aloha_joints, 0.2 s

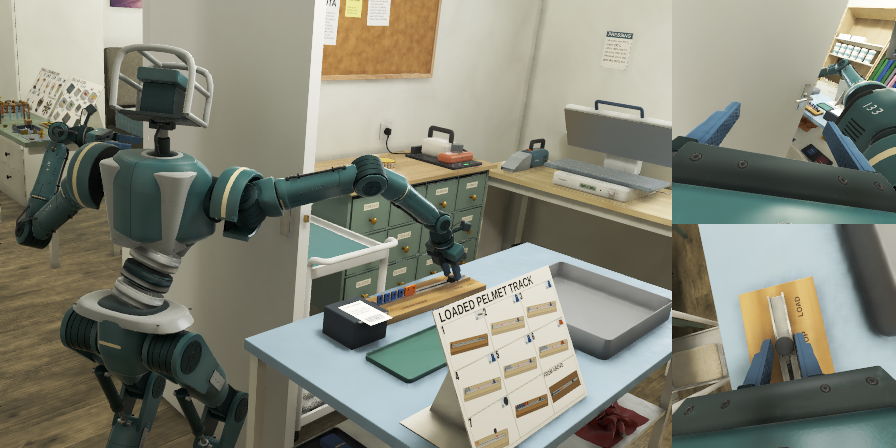R joints -47 120 -6 63 -34 27 -6, 484 -694 56, 44 -24 -87, -48 -88 0, 29. L joints 1 44 54 133 -46 83 -20, 273 267 338, 36 -93 -7, -93 -36 3, 110. Torso joints 319. Base. Camera -1401 -961 796, 90 31 -31, 35 -93 8
[0.012, 0.767, 0.946, 2.318, -0.804, 1.443, -0.356, 1.00, -0.817, 2.102, -0.106, 1.099, -0.593, 0.472, -0.100, 0.27, 0.319, 0.000, 0.000, 0.000]

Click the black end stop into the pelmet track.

[0.011, 0.766, 0.946, 2.318, -0.805, 1.443, -0.357, 1.00, -0.815, 2.102, -0.109, 1.101, -0.593, 0.473, -0.099, 0.37, 0.320, 0.000, 0.000, 0.000]
